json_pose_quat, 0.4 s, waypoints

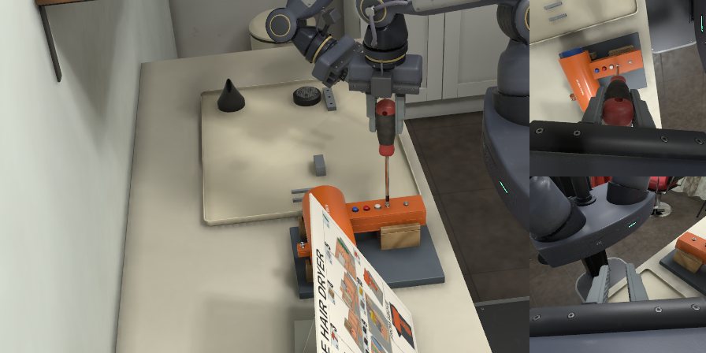R 370 -149 939, -72 54 -44, 60 80 0, 22. L 400 102 1019, 0 0 -100, -94 33 0, 31. Base. Camera 617 1322 1810, -1 -81 -58, -99 7 -9
{"right": {"position": [0.370, -0.149, 0.939], "rotation": [0.503, -0.268, -0.804, -0.167], "gripper": 0.022}, "left": {"position": [0.400, 0.102, 1.019], "rotation": [0.003, 0.579, -0.816, 0.000], "gripper": 0.031}, "base": [0.000, 0.000, 0.000]}

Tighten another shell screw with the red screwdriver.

{"right": {"rotation": [0.503, -0.268, -0.805, -0.166]}, "left": {"position": [0.400, 0.103, 1.013], "rotation": [0.003, 0.702, -0.712, 0.002], "gripper": 0.000}}
